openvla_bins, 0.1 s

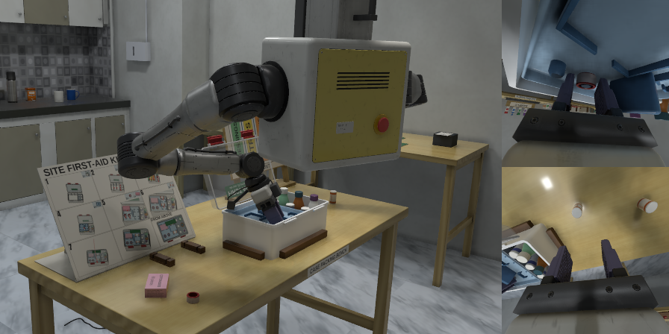R 208 -10 1849, -3 97 23, 72 -13 68, 50. L 74 147 1523, 46 88 14, 12 -22 97, 36. Base. Camera 588, 3 -97 -23

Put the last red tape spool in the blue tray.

128 128 128 128 128 128 135 128 127 128 128 128 128 116 128 128 128
